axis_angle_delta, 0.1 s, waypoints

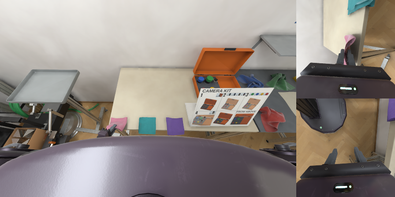R 103 -337 -9, 20 15 -97, 98 -2 20, 55. L 279 221 62, 80 -25 -54, -56 1 -83, 9. Base. Head 0 60. Camera 118 0 727, 50 0 -87, 0 -100 0

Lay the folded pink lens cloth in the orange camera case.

right position: 0.1 0.0 0.1
left position: 1.5 0.1 2.8; rotation: 0.00 1.00 0.00 6.1; gripper: 0.6
base: -0.1 0.0 0.0
head: 0.8 -0.3
